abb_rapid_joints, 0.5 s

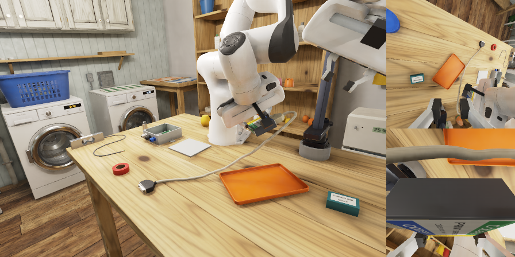R joints -7 -32 56 164 46 75 -41, 190 -143 168, -54 -1 -84, 66 -63 -41, 65. L joints 34 -39 9 164 32 32 -154, 345 91 322, 20 -43 -88, 10 -89 45, 26. Camera 811 155 383, -69 -65 -33, -67 74 -7
T_ROB_R: MoveAbsJ [-6.6,-32.1,55.8,163.7,46.4,75.3,-41.3], vmax, fine, tool0;
T_ROB_R: g_MoveTo 64.8;
T_ROB_L: MoveAbsJ [33.6,-39.0,9.1,164.0,32.1,32.0,-153.7], vmax, fine, tool0;
T_ROB_L: g_MoveTo 26.2;

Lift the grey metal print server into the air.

T_ROB_R: MoveAbsJ [-11.7,-29.2,42.5,157.5,48.0,89.9,-41.5], vmax, fine, tool0;
T_ROB_R: g_MoveTo 54.8;
T_ROB_L: MoveAbsJ [40.5,-49.2,15.6,170.4,40.4,27.5,-141.9], vmax, fine, tool0;
